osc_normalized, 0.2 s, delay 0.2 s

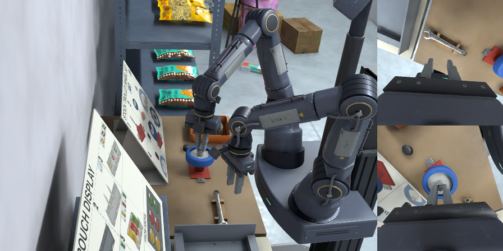R 393 -81 103, 0 0 -100, -82 57 0, 12. L 342 154 116, 0 1 -100, 26 -96 -1, 35. Camera 742 1247 1025, -19 -83 -52, -98 19 6

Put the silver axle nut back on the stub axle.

[-0.002, 0.001, -0.002, -0.005, 0.003, -0.006, 0.51, 0.026, -0.002, -0.034, -0.003, -0.005, 0.210, 0.37]
